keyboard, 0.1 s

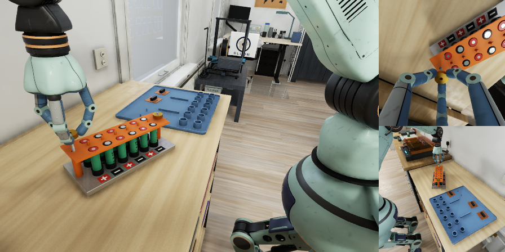R -218 229 357, 1 100 1, 98 0 -22, 22, tips 0 -19 147, 15 9 146, -18 10 147. Base. Camera 353, 3 49 87, 100 -6 0

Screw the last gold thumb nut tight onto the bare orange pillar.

> x15
